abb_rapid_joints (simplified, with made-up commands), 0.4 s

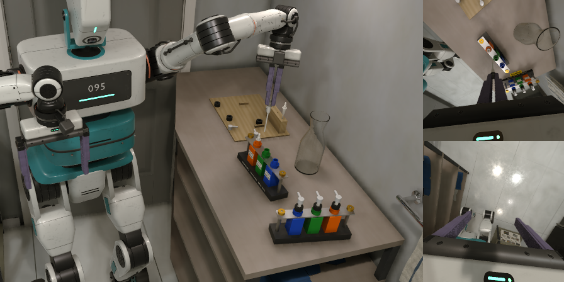R joints 121 47 -91 121 -61 97 -104, 332 -168 257, 0 0 -100, 0 -100 0, 128. L joints 129 2 83 107 61 99 36, 269 513 286, 25 -18 -95, 58 81 0, 7. Torso joints 326. Base. Camera 1310 -382 1088, -67 45 -58, 49 87 10
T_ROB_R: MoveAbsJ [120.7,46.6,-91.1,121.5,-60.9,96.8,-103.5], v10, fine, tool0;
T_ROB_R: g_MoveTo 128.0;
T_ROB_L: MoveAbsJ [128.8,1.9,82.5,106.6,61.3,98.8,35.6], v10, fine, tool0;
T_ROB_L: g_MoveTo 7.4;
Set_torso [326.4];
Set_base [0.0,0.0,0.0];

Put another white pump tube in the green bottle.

T_ROB_R: MoveAbsJ [120.7,46.7,-91.1,121.5,-60.8,96.8,-103.6], v10, fine, tool0;
T_ROB_L: MoveAbsJ [124.5,1.5,87.8,107.3,67.4,95.7,37.8], v150, fine, tool0;
T_ROB_L: g_MoveTo 5.0;
